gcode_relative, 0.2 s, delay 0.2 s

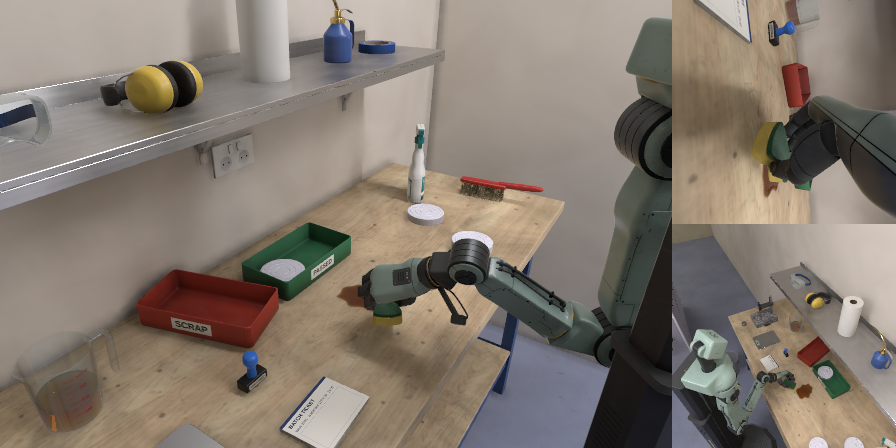R 294 387 67, 62 -4 -78, 13 99 6, 30, tips 20 29 149, 27 79 150, 5 78 150, -16 72 145. Camera -588 652 742, 87 -15 -46, -17 -98 0

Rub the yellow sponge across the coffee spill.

G91 G1 X17.2 Y-10.0 Z0.4 A0.3 B-0.4 C6.5 S19.2
M100 (thumb) -0.4 -1.2 0.3
